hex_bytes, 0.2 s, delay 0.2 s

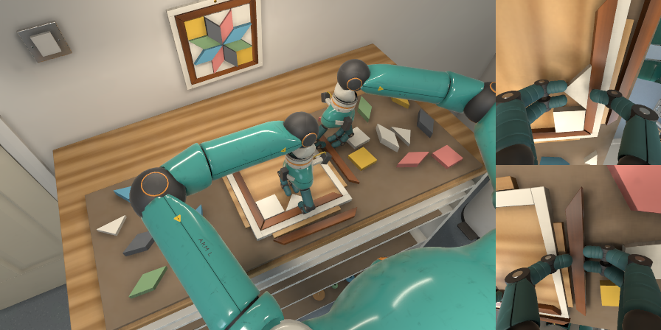R 177 755 608, -14 99 -7, 91 15 39, 14, tips 0 -17 129, 12 14 131, -12 14 131. L 77 746 431, 1 99 -10, 39 -10 -92, 30, tips 0 24 130, 12 -23 131, -12 -23 131. Base. Camera 778, -5 81 59, 100 6 0

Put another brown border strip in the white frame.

7DE7217C47EC8017FFFFF80080080080080080080080080087D93B77B8D3812827D128007E57F980080E7FA80080E7FA800800800
